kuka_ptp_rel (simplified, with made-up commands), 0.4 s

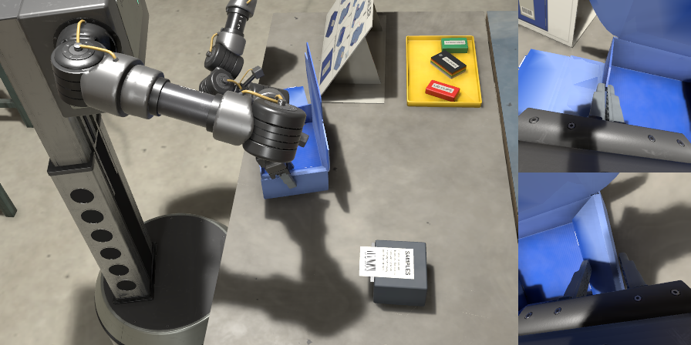R joints 80 25 -122 117 -55 -42 -5, 438 -172 59, 31 7 -95, 1 -100 -7, 47. L joints 61 11 -130 110 18 -96 -68, 436 57 47, 77 1 -64, 2 -100 0, 2. Torso joints 834. Base. Camera 421 -1224 1259, -4 67 -75, 99 -6 -11

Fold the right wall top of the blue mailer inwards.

R: PTP_REL {A1 -2.09, A2 -5.30, A3 -2.67, A4 -4.97, A5 -3.52, A6 -0.92, A7 3.14}
R: GRIP(6.6)
L: PTP_REL {A1 -0.01, A2 -0.05, A3 -0.10, A4 -0.11, A5 0.01, A6 0.06, A7 0.10}
L: GRIP(0.0)
